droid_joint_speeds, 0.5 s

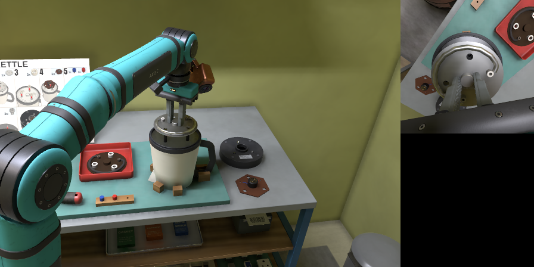R joints 58 1 91 0 88 2, 387 -513 236, 0 0 -100, 86 51 0, 23. Base. Camera -412 10 811, 67 -51 -54, -57 -82 7

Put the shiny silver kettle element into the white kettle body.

[0.00, 0.00, 0.04, 0.00, -0.03, 0.00, 1.00, 0.000, 0.000, 0.000]
